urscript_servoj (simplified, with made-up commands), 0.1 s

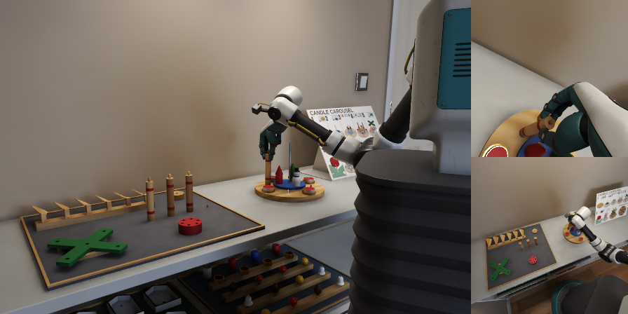R joints 23 21 99 -4 -93 40, 510 -410 947, -1 1 -100, 72 -69 -1, 12, tips 15 33 124, 25 60 126, 6 61 125, -10 41 57, -22 41 51. Torso joints 377. Base. Camera 68 797 1205, 42 -89 -20, -90 -43 0
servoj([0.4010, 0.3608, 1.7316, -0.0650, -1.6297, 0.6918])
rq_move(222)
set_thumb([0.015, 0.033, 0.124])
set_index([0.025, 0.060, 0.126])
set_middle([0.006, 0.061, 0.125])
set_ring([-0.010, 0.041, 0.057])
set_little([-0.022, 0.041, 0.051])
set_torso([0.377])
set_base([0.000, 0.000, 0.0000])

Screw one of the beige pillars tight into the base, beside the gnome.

servoj([0.5426, 0.2150, 1.5120, -0.4255, -1.7900, 1.0561])
rq_move(255)
set_thumb([0.016, 0.041, 0.122])
set_index([0.023, 0.055, 0.124])
set_middle([0.006, 0.058, 0.123])
set_ring([-0.010, 0.042, 0.057])
set_little([-0.022, 0.042, 0.051])
